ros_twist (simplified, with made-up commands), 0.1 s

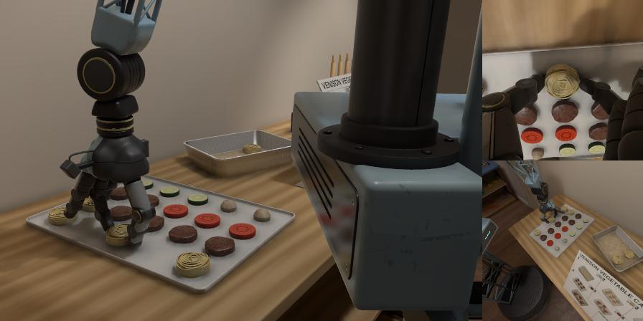R 391 503 35, 3 3 -100, 64 77 4, 52, tips 0 -39 176, 30 113 166, 0 36 178, -30 113 166. Camera -340 304 398, 95 -2 -31, -2 -100 2

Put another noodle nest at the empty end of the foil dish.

twist: {linear: {x: 0.135, y: -0.063, z: 0.100}, angular: {x: -0.01, y: 0.04, z: -0.46}}
gripper: {position: 0.037}
thumb: {thumb_x: 0.000, thumb_y: 0.000, thumb_z: 0.000}
index: {index_x: 0.000, index_y: 0.000, index_z: 0.000}
middle: {middle_x: 0.000, middle_y: 0.000, middle_z: 0.000}
ring: {ring_x: 0.000, ring_y: 0.000, ring_z: 0.000}
